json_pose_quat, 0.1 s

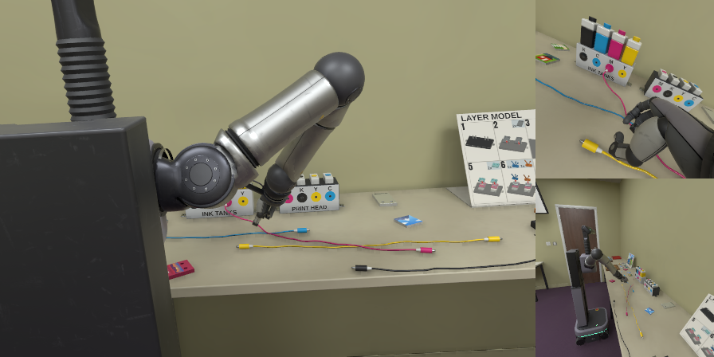R 428 -214 67, 7 44 -89, 99 -17 0, 9, tips 15 25 91, 15 55 91, 5 37 62, -9 34 56. Base. Camera -587 -277 490, 96 2 -29, 1 -100 -6
{"arm": {"position": [0.428, -0.214, 0.067], "rotation": [0.150, -0.744, -0.628, -0.175], "gripper": 0.009, "thumb": [0.015, 0.025, 0.091], "index": [0.015, 0.055, 0.091], "middle": [0.005, 0.037, 0.062], "ring": [-0.009, 0.034, 0.056]}, "base": [0.000, 0.000, 0.000]}

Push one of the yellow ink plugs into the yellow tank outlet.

{"arm": {"position": [0.414, -0.220, 0.049], "rotation": [0.154, -0.707, -0.670, -0.167], "index": [0.014, 0.055, 0.091], "middle": [0.005, 0.037, 0.063]}}
